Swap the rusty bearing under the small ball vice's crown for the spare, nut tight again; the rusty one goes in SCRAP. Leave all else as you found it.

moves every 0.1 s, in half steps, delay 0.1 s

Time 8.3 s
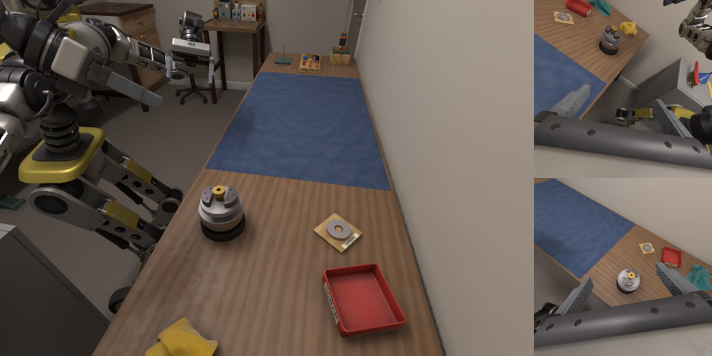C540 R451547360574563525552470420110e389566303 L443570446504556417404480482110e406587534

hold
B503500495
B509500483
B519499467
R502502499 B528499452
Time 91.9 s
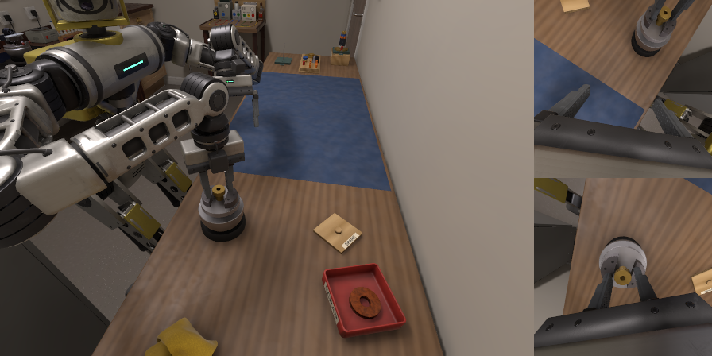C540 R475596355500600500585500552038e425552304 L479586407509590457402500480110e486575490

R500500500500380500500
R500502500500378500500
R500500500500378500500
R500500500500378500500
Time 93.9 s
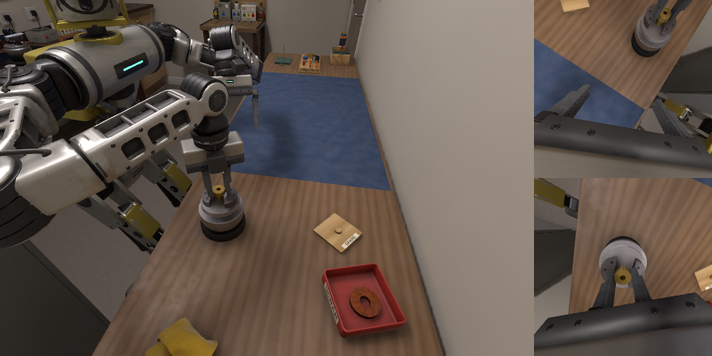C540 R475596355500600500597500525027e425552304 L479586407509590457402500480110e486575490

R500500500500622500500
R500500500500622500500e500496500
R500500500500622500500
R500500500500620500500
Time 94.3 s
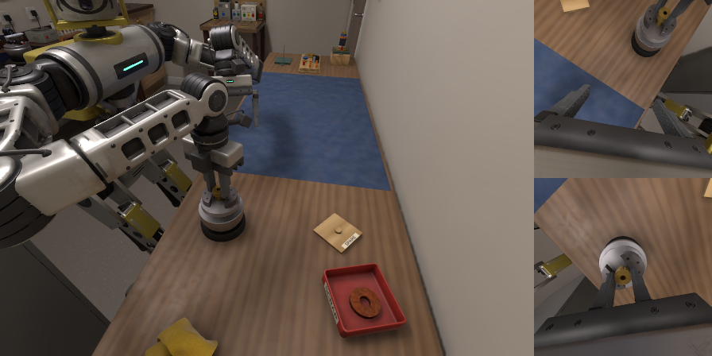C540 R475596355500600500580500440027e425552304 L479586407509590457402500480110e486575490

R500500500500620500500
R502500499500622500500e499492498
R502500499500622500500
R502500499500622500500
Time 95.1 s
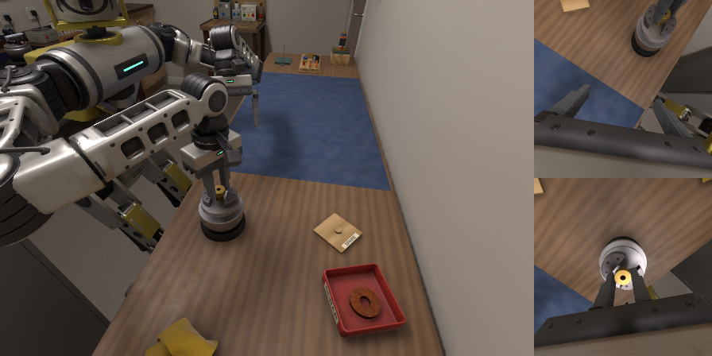C540 R475596355500600500425500434027e425551304 L479586407509590457402500480110e486575490

R502500499500620500500
R502500499500622500500e499490498
R502500499500622500500
R502500499500590500500
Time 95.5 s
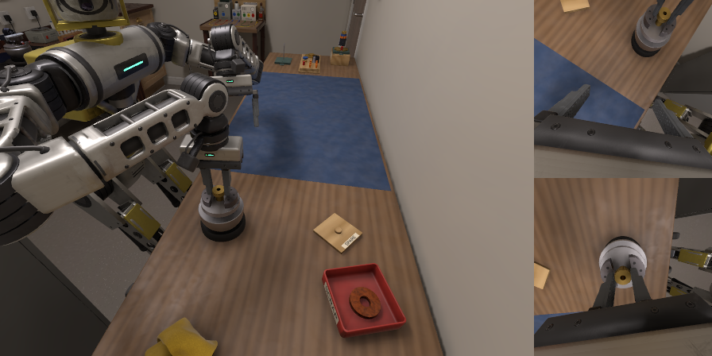C540 R475596355500600500401500516027e425551304 L479586407509590457402500480110e486575490

R500500500500542500500
R500500500500512500500
hold
R500500500500500500511
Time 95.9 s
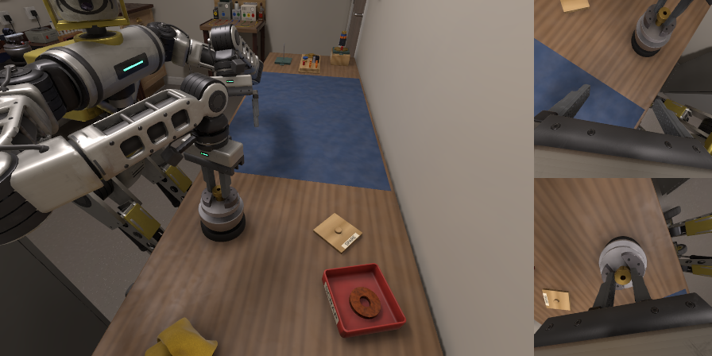C540 R475596355500600500411500545027e425550304 L479586407509590457402500480110e486575490

hold
hold
hold
hold
R500500500500470500500
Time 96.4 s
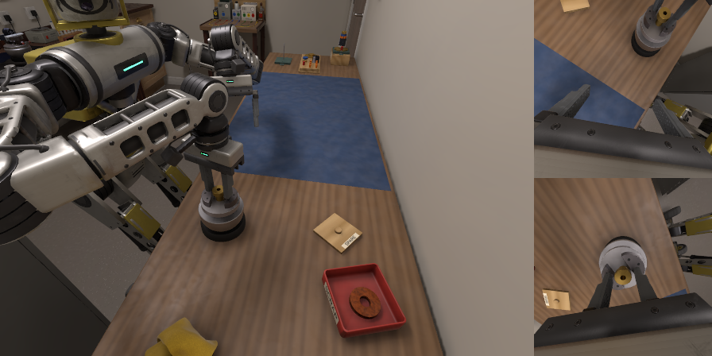C540 R475596355500600500411500545038e425550304 L479586407509590457402500480110e486575490

R500500500500424500500
R500500500500394500500
R500500500500384500500
R500500500500384500500
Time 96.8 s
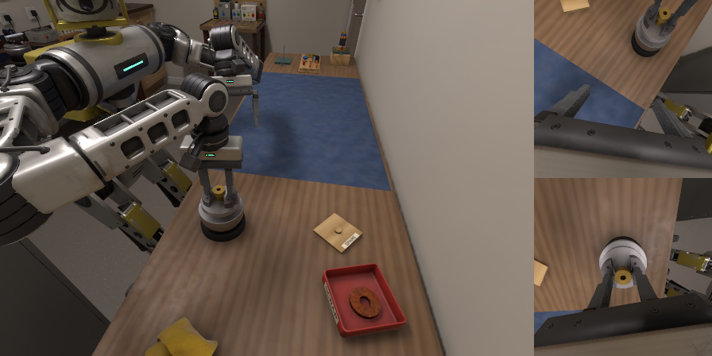C540 R475596355500600500402500479038e425551304 L479586407509590457402500480110e486575490

R500500500500384500500
R500498500500384500500
R500500500500384500500e499492498
R500500500500384500500
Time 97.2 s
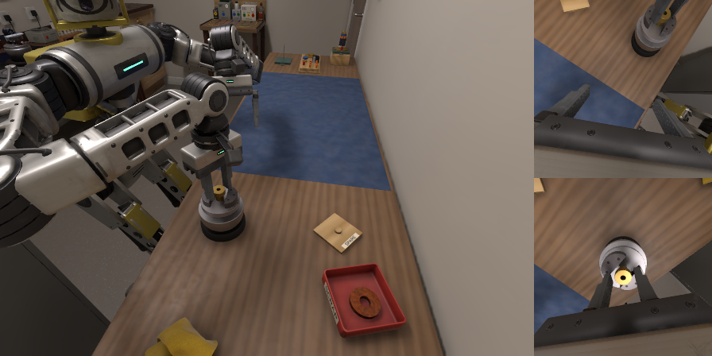C540 R475596355500600500443500418038e425552304 L479586407509590457402500480110e486575490

R500500500502384499500
R500500500500384500500
R500500500500384500500
R500500500500382500500
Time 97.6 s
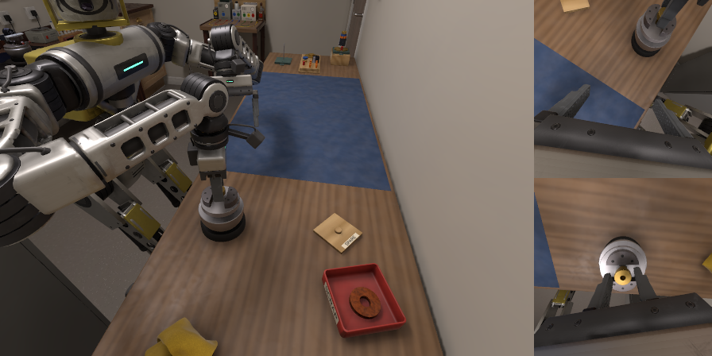C540 R475596355500600500534500406038e425551304 L479586407509590457402500480110e486575490

R500500500500382500500
R500500500500384500500
R500500500500384500500
R500500500500384500500e500496500
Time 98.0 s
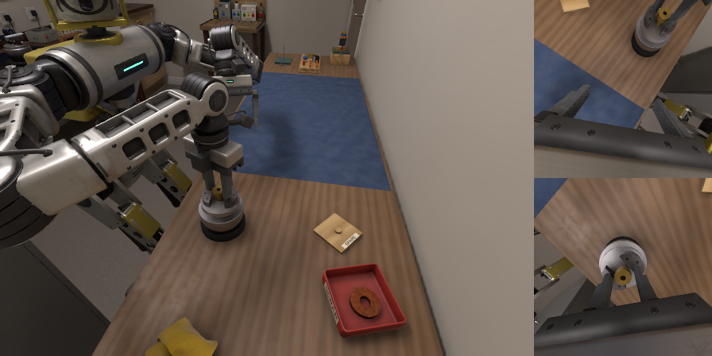C540 R475596355500600500593500464038e425552304 L479586407509590457402500480110e486575490

R500500500500384500500
R500500500500384500500
R499500498500384500500
R500500500500384500500
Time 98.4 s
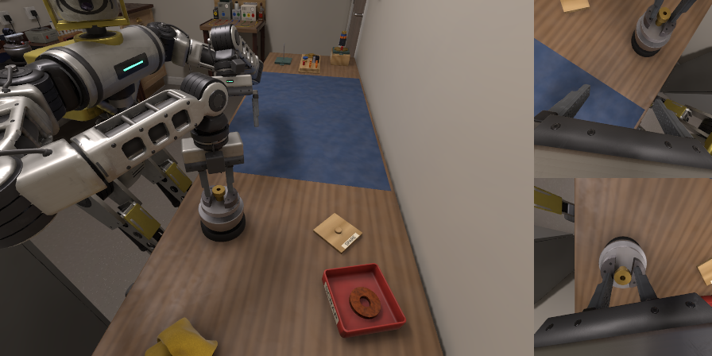C540 R475596355500600500593500537038e425552304 L479586407509590457402500480110e486575490

R500500500500384500500
R500500500500384500500e500496500
R502500499500384500500
R500500500500384500500
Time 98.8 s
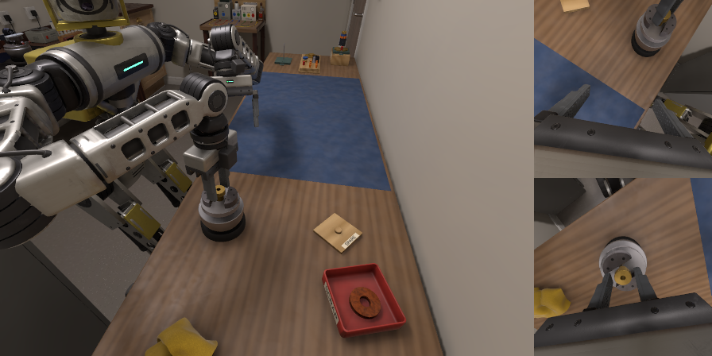C540 R475596355500600500523500597038e425552304 L479586407509590457402500480110e486575490

R500500500500384500462
R500500500500412500500
R500500500500458500500
hold
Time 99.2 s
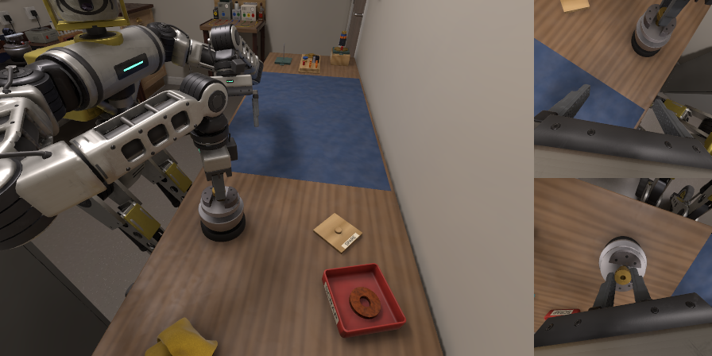C540 R475596355500600500464500593027e425553304 L479586407509590457402500480110e486575490

hold
R500500500500530500500
R500500500500576500500
R500500500500606500500e500494500
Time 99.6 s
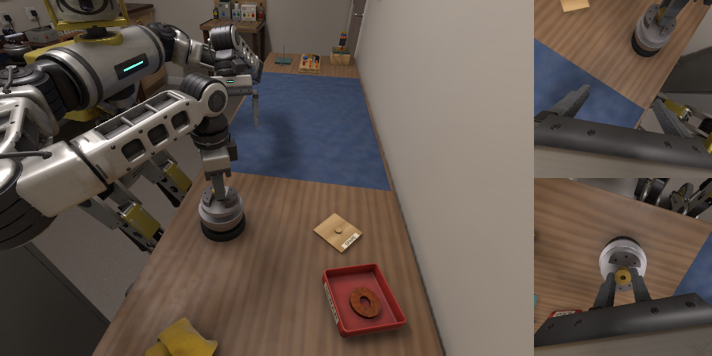C540 R475596355500600500487500599027e425553304 L479586407509590457402500480110e486575490

R500500500500614500500
R500500500500616500500
R500500500501616502500
R500500500501616502500
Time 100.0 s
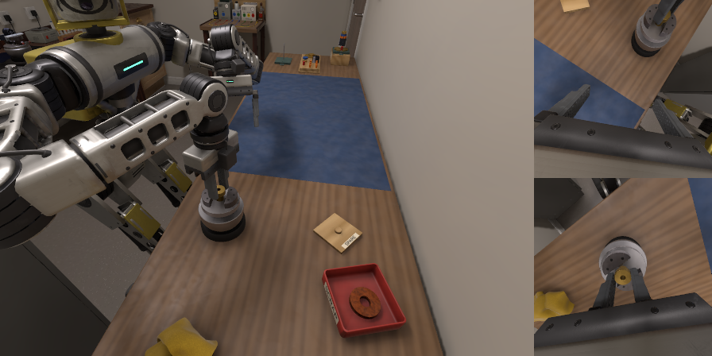C540 R475596355500600500557500582027e425552304 L479586407509590457402500480110e486575490

R500500500500616500500
R500500500500616500500e500494500
R500500500500616500500
R500500500500616500500
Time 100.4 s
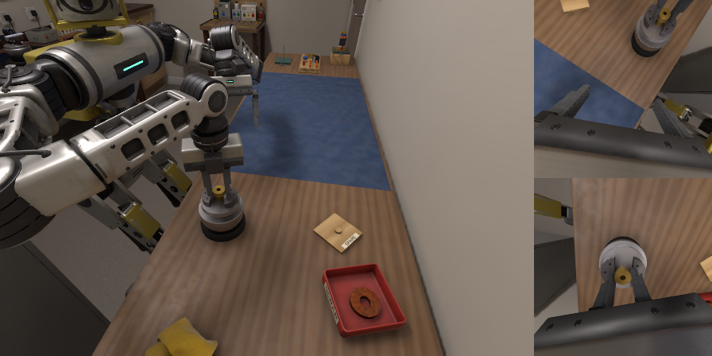C540 R475596355500600500599500511027e425552304 L479586407509590457402500480110e486575490

R500500500500616500500
R500500500500616500500
R500500500500616500500e499492498
R500500500500616500500
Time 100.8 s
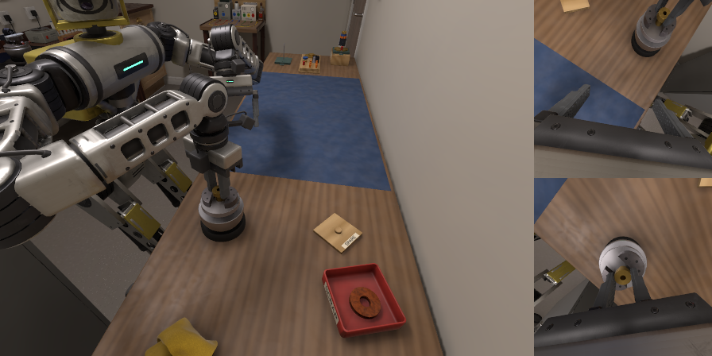C540 R475596355500600500566500425027e425551304 L479586407509590457402500480110e486575490

R500500500501616502500
R500500500500616500500
R500500500500616500500
R502500499500616500500
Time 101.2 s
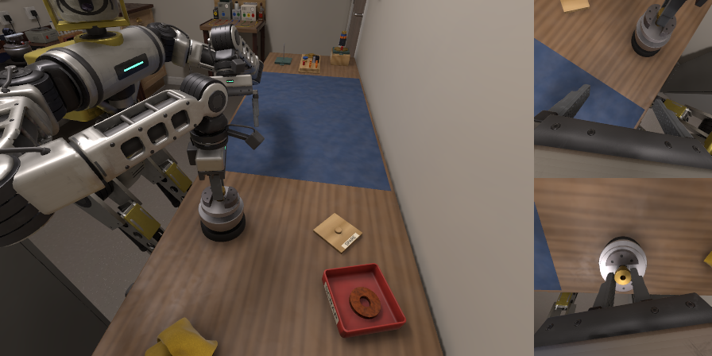C540 R475596355500600500488500401027e425551304 L479586407509590457402500480110e486575490

R502500499500616500500
R502500499500610500500
R500500500500596500500
R500500500500588500500e500494500
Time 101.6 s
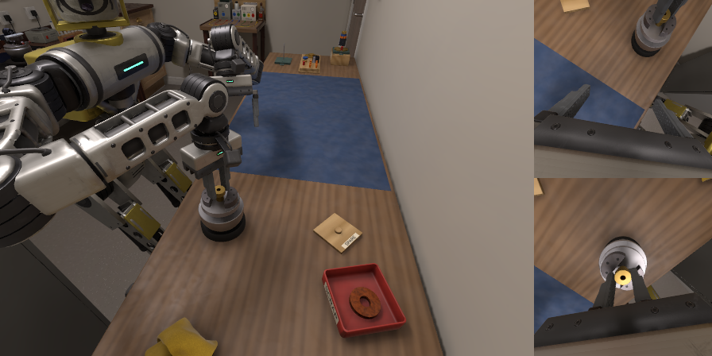C540 R475596355500600500426500433027e425552304 L479586407509590457402500480110e486575490

R502500499500586500500
R502500499500588500500
R500500500500588500500
R501500502500582500500
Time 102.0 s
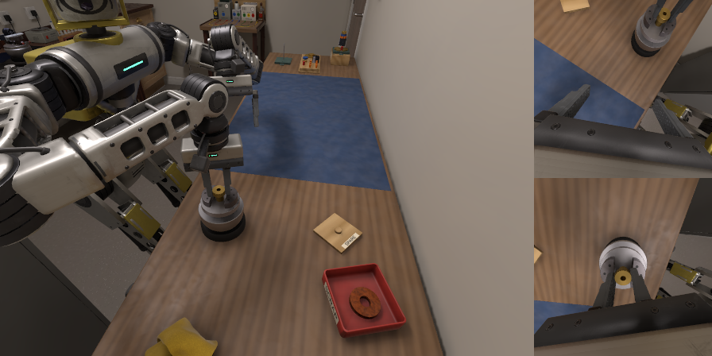C540 R475596355500600500400500496028e425551304 L479586406509590457402500480110e486575490

R500500500500576500500
R500500500500564500500
R500500500500546500500
R500500500500526500500
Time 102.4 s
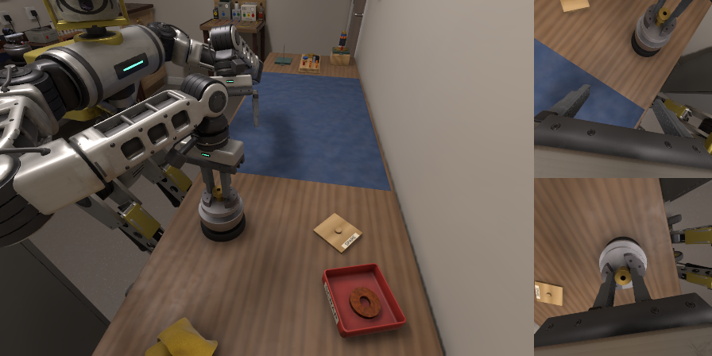C540 R475596355500600500407500537027e425551304 L479586407509590457402500480110e486575490

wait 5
R502500499
hold
R502502499500504500500
hold
hold
R501502497500504500519
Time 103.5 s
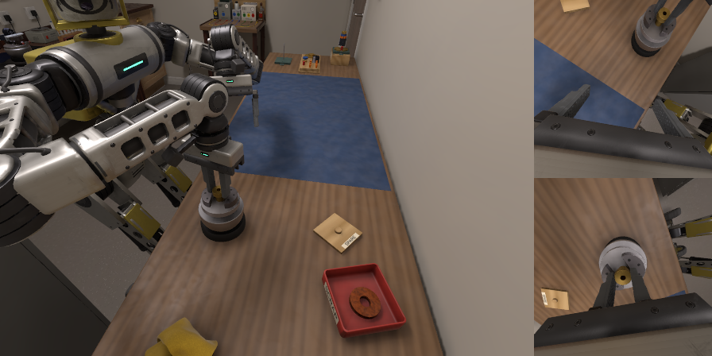C540 R475596355500600500410500543027e425551304 L479586407509590457402500480110e486575490

hold
hold
hold
R501494502
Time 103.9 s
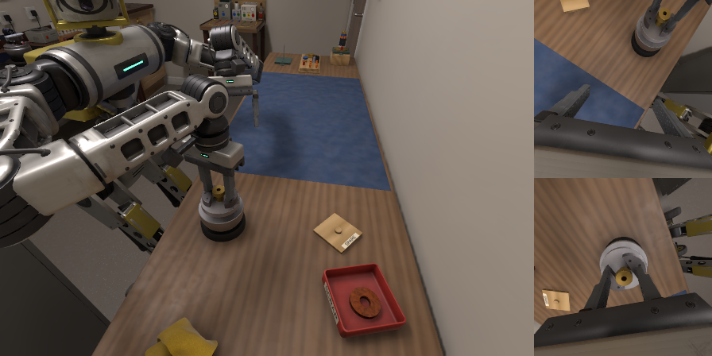C540 R475597354500600500410500544046e424551304 L479586407509590457402500480110e486575490

R501478502
R500460500500498500503
R497454499500488496500e497476499
R498456501498474489506e490476495
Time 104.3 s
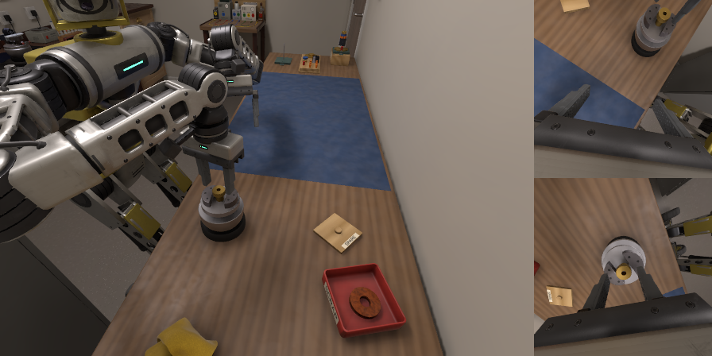C540 R475591354500600500410500543049e425550304 L479586407509590457402500480110e486575490

R497462502496458481500
R495468503496448477506
R494472501494442475500
R494476501494438475507
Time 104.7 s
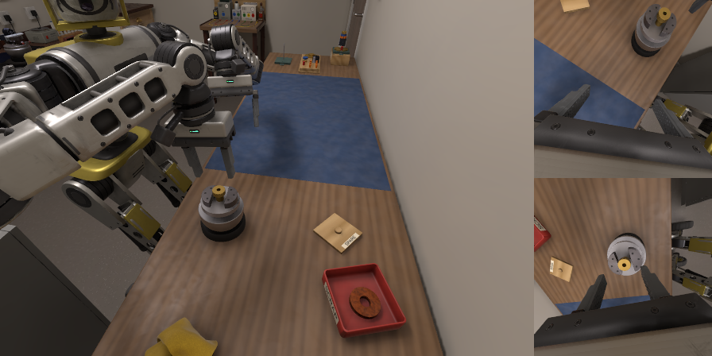C540 R474582355517599500402517507061e420546302 L479586407509590457402500480110e486575490

R493478504493438474500
R494478506493440474506
R492476507494440475500
R492476507494440475504
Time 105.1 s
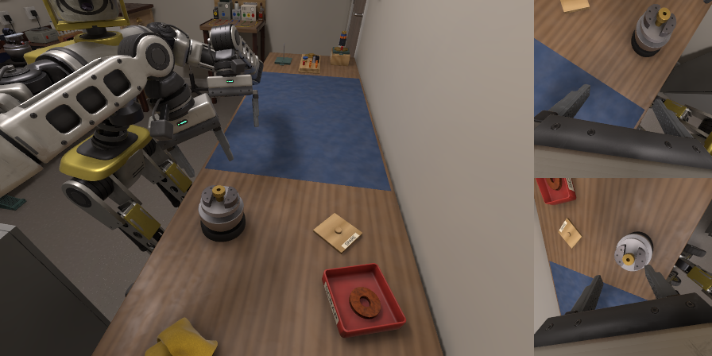C540 R473577356534594507414534463074e411547298 L479586407509590457402500480110e486575490

R493480504496444477500
R493482504496452481500
R496486505496466486500
R498492504498478489500
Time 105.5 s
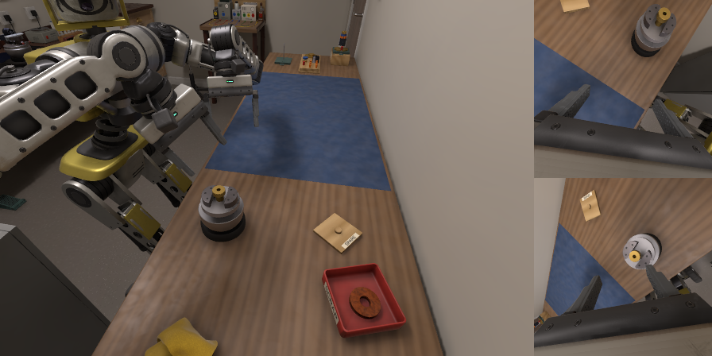C540 R471573357543589517438543435078e403548296 L479586407509590457402500480110e486575490

R498498501500490496500
R498500501500496500503
hold
hold
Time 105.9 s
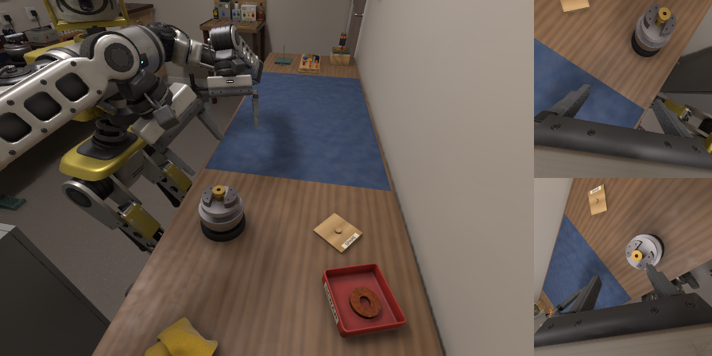C540 R471573357544588519442544432081e401548296 L479586407509590457402500480110e486575490

hold
hold
hold
hold
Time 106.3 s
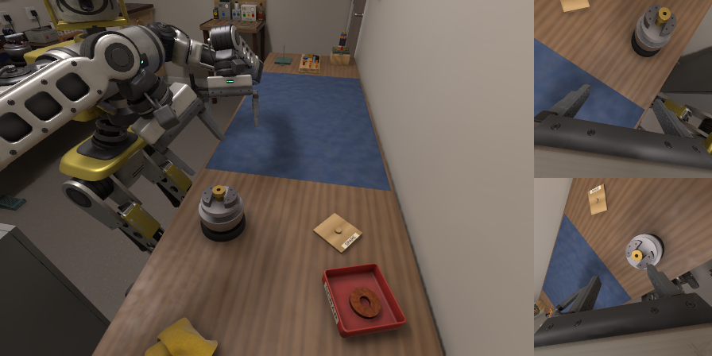C540 R471573357544588519442544432081e401548296 L479586407509590457402500480110e486575490

hold
hold
hold
hold
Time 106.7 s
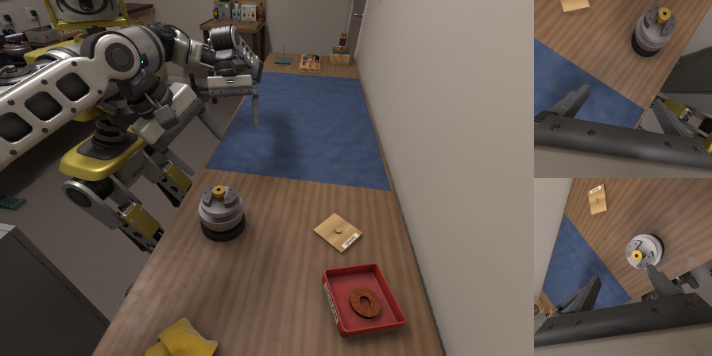C540 R471573357544588519442544432081e401548296 L479586407509590457402500480110e486575490

done
